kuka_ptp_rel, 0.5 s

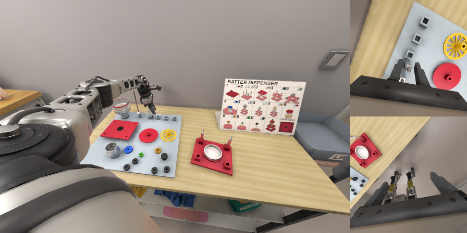R joints 116 48 -93 115 -67 97 -112, 365 -172 330, 0 0 -100, 0 -100 0, 110. L joints 71 59 -83 37 -73 71 -73, 502 551 79, 18 -19 -96, -73 -69 0, 31. Torso joints 468. Base. Head 39 39. Camera 107 54 532, 60 49 -63, 63 -78 0

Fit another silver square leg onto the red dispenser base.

L: PTP_REL {A1 -0.86, A2 -0.73, A3 0.13, A4 -1.19, A5 0.42, A6 -0.60, A7 -0.76}
